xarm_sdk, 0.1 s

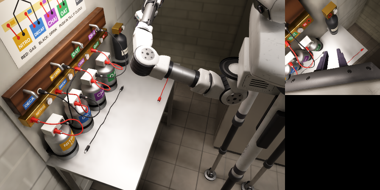R 728 -321 403, 43 -25 -87, -52 -86 -2, 28. Base. Camera 357 671 987, 25 -64 -73, -95 -32 -4
arm.set_servo_cartesian([728.4, -320.6, 402.7, -179.0, -29.8, -31.7])
arm.set_gripper_position(213)
base.move(0.0, 0.0, 0.0)

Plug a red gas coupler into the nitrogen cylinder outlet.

arm.set_servo_cartesian([692.4, -342.3, 370.2, -179.4, -29.7, -39.5])
base.move(0.1, 0.0, 0.0)
